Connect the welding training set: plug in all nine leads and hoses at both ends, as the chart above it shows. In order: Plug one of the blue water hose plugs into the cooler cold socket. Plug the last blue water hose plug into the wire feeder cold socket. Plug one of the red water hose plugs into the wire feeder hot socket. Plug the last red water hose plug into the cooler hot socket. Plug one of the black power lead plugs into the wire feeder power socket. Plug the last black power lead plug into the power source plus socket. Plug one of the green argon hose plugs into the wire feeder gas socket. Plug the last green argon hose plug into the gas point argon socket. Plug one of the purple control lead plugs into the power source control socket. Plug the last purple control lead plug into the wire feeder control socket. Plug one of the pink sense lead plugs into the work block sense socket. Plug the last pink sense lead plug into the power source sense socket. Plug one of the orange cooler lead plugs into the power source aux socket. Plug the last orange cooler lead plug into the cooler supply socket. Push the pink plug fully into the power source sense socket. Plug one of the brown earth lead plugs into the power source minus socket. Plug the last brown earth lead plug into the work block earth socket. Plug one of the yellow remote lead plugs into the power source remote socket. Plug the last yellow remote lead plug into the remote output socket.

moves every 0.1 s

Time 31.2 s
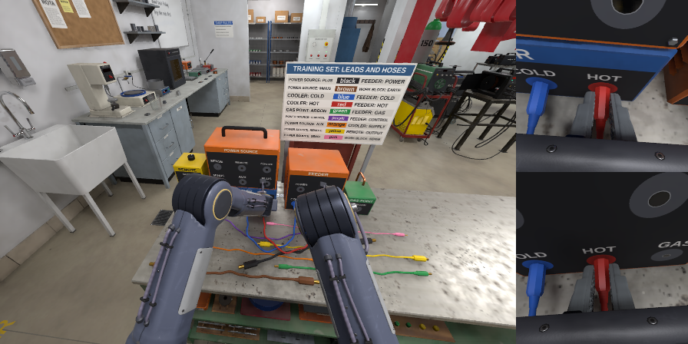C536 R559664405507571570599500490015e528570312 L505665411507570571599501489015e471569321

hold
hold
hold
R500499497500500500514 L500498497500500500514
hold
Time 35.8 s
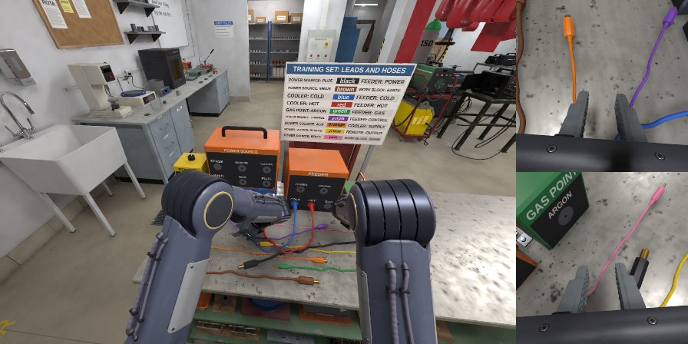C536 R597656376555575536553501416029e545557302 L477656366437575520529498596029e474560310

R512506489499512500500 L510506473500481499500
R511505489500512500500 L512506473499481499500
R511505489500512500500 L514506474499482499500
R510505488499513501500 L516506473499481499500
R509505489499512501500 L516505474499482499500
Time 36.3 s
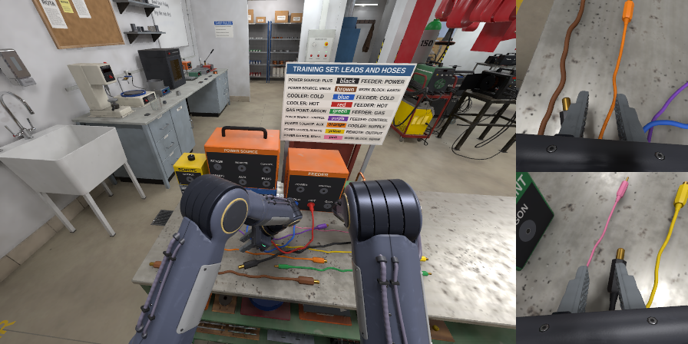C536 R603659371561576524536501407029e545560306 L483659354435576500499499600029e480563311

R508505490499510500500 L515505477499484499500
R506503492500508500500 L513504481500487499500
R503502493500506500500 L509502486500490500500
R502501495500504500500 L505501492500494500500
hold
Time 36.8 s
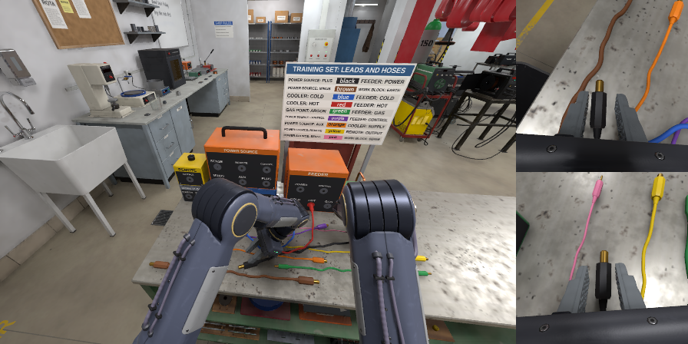C536 R606661367563577513521500402029e545562308 L489661344437576484474499597029e483565312

hold
L499499499
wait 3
R499498499 L498500499
R498498499
L498500499
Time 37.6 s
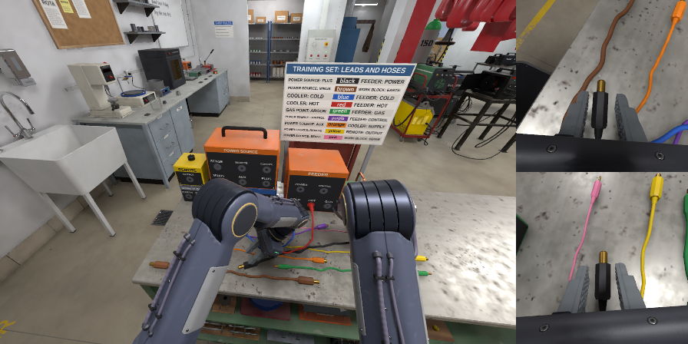C536 R606661367563577513520500402029e545562308 L489661344438576483473500596029e483565312

hold
hold
R500502500500501500500 L500502499
R500506500500503500500 L500505499
R500510500500504500500e503509509 L500510499500499499500
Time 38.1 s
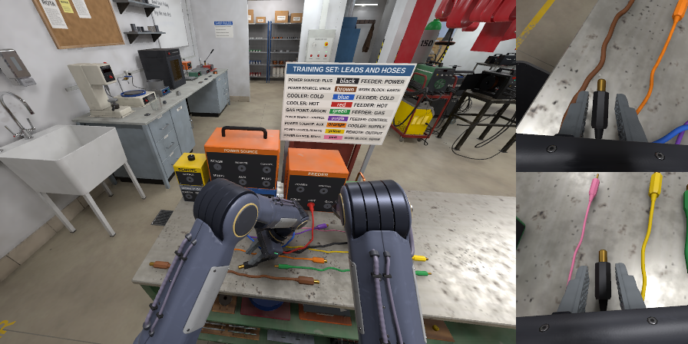C536 R606663367563577511517500401029e545563309 L489663344438576483473500596029e484566312

R500513500500505500500 L500514500
R500515499500505500500 L500516499
R500515499500503500500 L500515499
R499514500 L499514499e501510509
R499513499 L499513499e501509508
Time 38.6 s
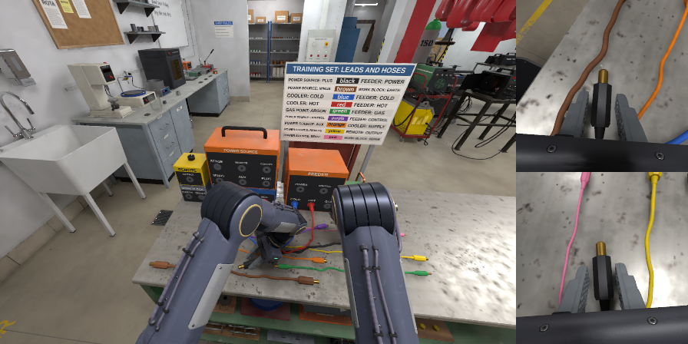C536 R607671367564577507511500401029e545569314 L490670344438577482472500596029e485570315

R499510499 L499510499
R500506499 L500507499
R500502499
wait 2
R499499499500500500471 L499499499500500500471
hold
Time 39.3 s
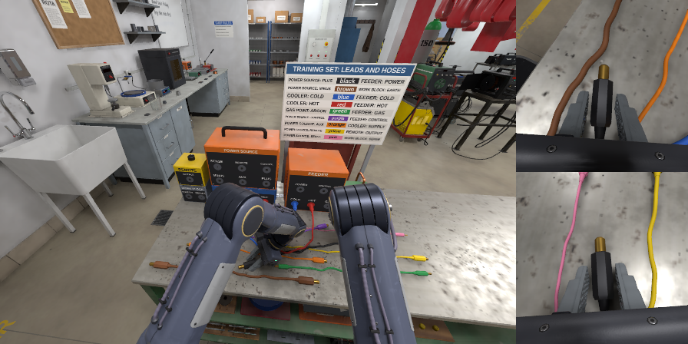C536 R607674367564577507511500401029e544571316 L490674344438577482473500596029e486572316

hold
hold
L500500499
hold
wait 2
R499494497 L499495499
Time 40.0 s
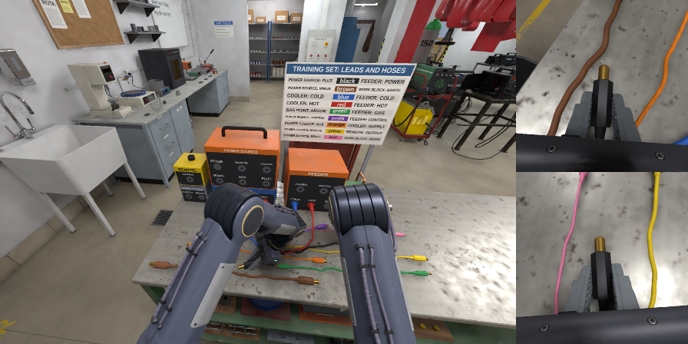C536 R607674367564577507511500401021e544571316 L490674344438577482473500596021e486572316

R499489494 L499490499
R498484487 L499485499
R497482477 L499483499
R495483465 L500484499
R494485456 L500485499
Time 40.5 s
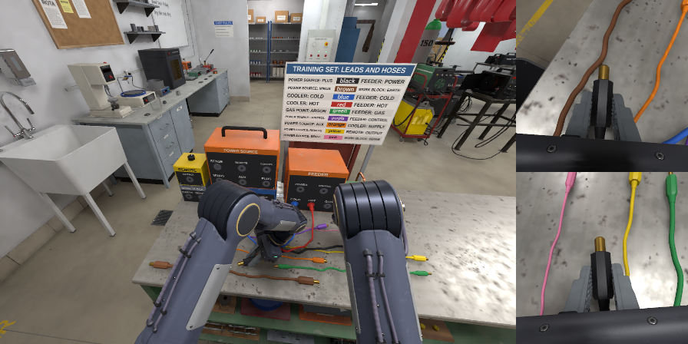C536 R606667358564577508512500401021e542563309 L489667343438577482473500596021e484568314

R494485451 L500485499
R494483450 L499484497
R494477456 L499478494
R494471463e506473458 L498471491
R494467473499499500500 L495466489500502500500
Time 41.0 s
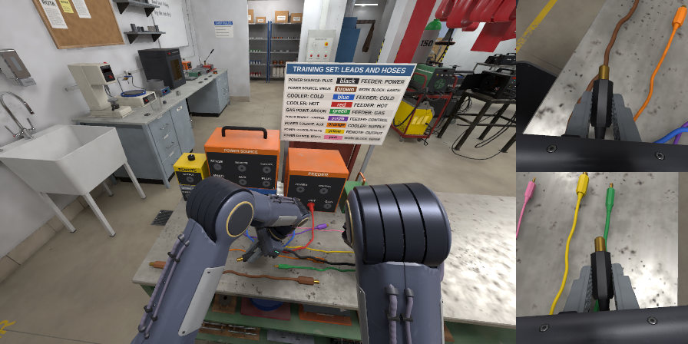C536 R603656335564577508512500401021e539549290 L489657342438577483473500596021e481562309

R492467482500497500500 L491466488500505500500
R489473491500494500500 L486472490500509500500
R485481497500492499500 L481479494500512500500
R482490501500490499500 L478488498499515500500
R478496503500488500500 L477493500499518500500e477487489
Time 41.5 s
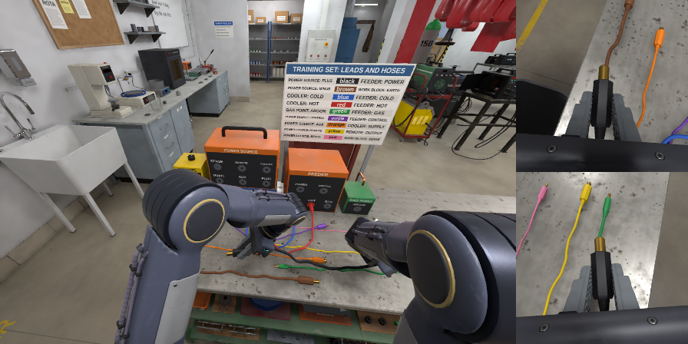C536 R598645331563577514521500402021e544541272 L483644338437577492487500599021e471552301

R477498504500487500500 L477495500500519500500
R476498504500486500500 L478495500501519500500
R476499503500487501500 L480495500500518500500
R475499503500487501500 L482495500500518500500
R473499503500487500500 L483495499500519499500
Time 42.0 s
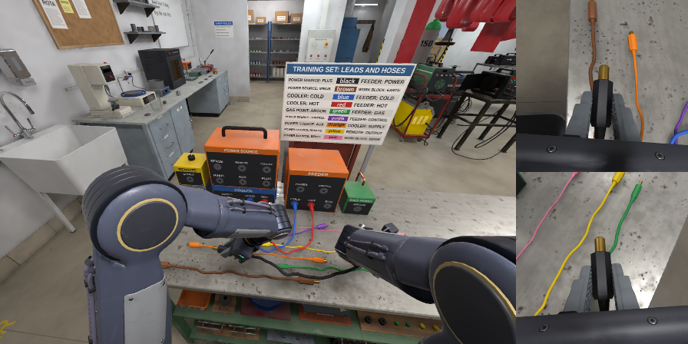C536 R584644333557577530546500411021e544540265 L470642339438577516525500597021e459546293

R473498503500487500500 L485495498500519499500
R473499502500487500500 L486495498500519500500
R473499503500487500500 L488495499500519500500
R473499505500487500500 L493495503500519500500
R474498510500486501500 L498496508500519500500
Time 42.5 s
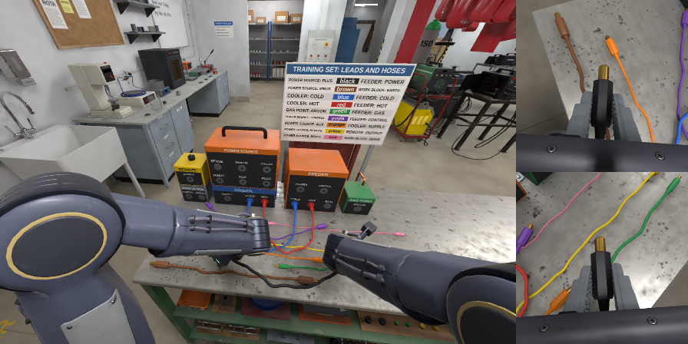C536 R570644336549577542566500425021e544539260 L464640339448577536557500582021e447542285

R477499519500486501500 L505497518500518500500
R480499527500487500500 L512498527500519500500
R483500534500487500500 L519498537500519500500
R485499538500487501500 L524499542500519500500
R485499541500487501500 L528499544501519499500
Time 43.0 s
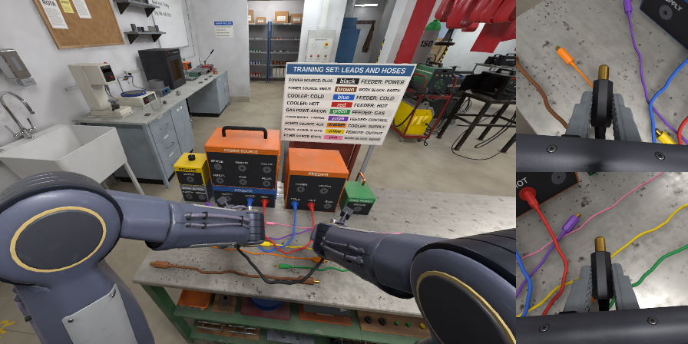C536 R560644351536577552582500443021e542541268 L471639355463578551581501558021e447543288

R485499540501487500500 L529499543501519499500
R484499540501486500500 L530499542501519499500
R483498539500486500500 L531499541500519500500
R483498538500487500500 L532499539500519500500
R483498537501487501500 L532499537500519499500
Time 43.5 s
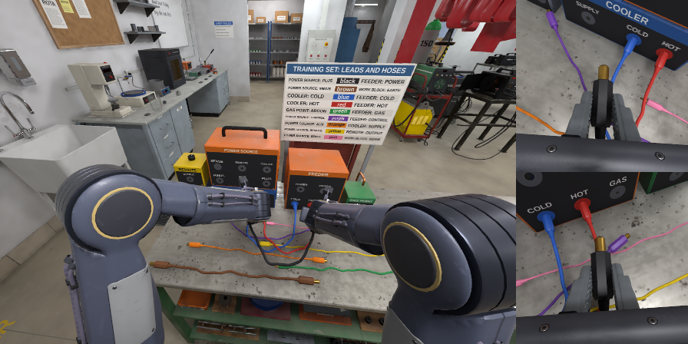C536 R552644372523577559593500464021e544544281 L487639377482578561596501527021e452547298

R483499536501487501500 L532499534501519499500
R483499535500487500500 L532498533501519499500
R485499531500489500500 L529498529500517499500
R487498526501490501500 L524499524500514499500
R490498518501493501500 L518499516501510499500
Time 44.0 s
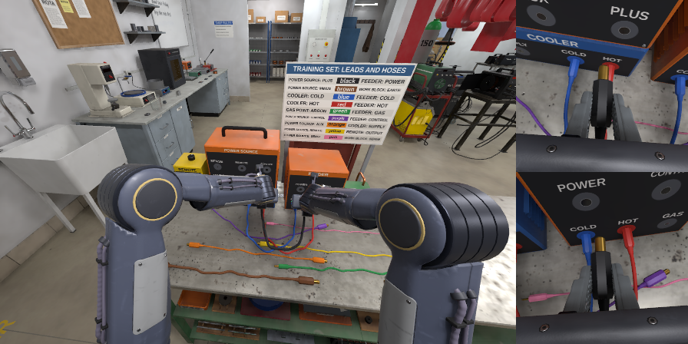C536 R544644388511577562599500483021e551550292 L501639393501578563600500498021e453554308

R493499511500495500500 L511499509501507500500
L505498504
hold
R500499499
hold
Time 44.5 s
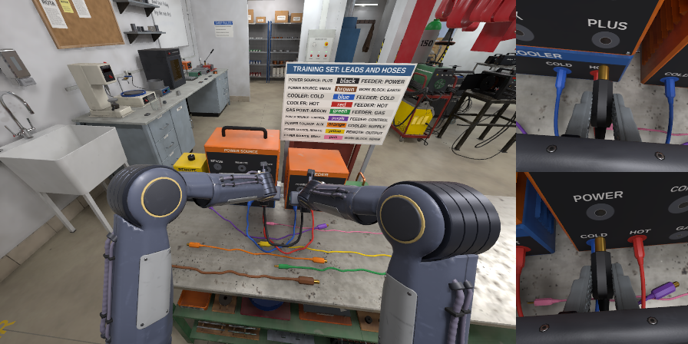C536 R542644393506577563599500489021e553551295 L505639397507577563599500490021e454555310

L500499499
R501498503 L500498503
R502497508 L500497508499500499500
R503496513 L500496513499501499500
R503496515501500499500 L501496515
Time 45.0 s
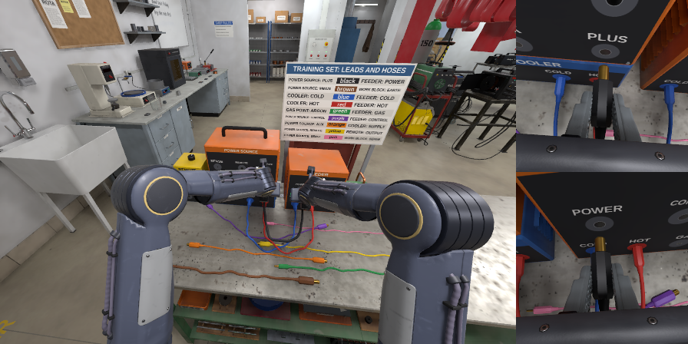C536 R543643397507577563599500489021e554553297 L505638401508578562599499489021e453557312

R503497514 L501497514
R502498513 L502498512
R501499512 L501499512
R501499511 L501500511
R501499510 L501500510
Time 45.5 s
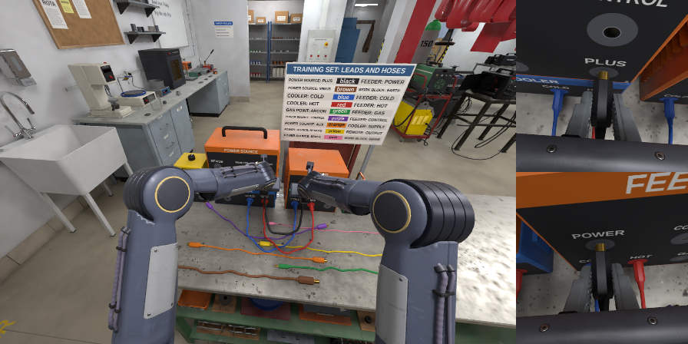C536 R544643404507577563599499490021e555556302 L506638408508578562599499489021e454560317

R501499510 L501500510
R501499506
hold
L500500504
hold
R501499505
R501499507 L500500506
